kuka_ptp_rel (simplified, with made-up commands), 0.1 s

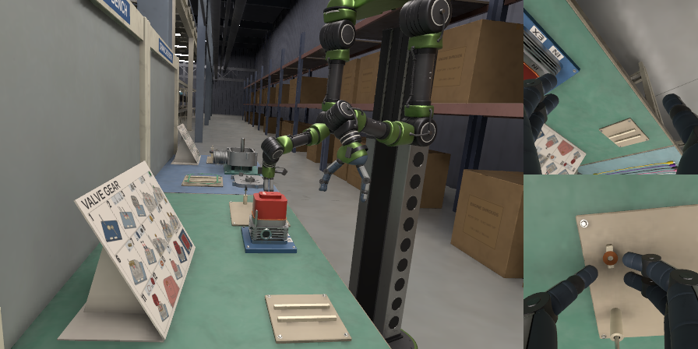R joints -8 -7 84 -35 -97 -61, 371 -243 47, 0 0 -100, 33 94 0, 26, tips 0 -22 145, 12 21 147, -12 21 146. L joints -3 -12 115 -38 -110 -65, 396 277 200, 21 4 -98, -49 87 -7, 111, tips 0 65 146, 12 -63 147, -12 -63 147. Torso joints 838. Base. Camera 1092 1058 437, -46 -87 -19, -89 46 6

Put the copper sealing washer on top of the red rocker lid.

R: PTP_REL {A1 0.01, A2 0.10, A3 -0.49, A4 0.01, A5 0.33, A6 0.22}
R: GRIP(26.1)
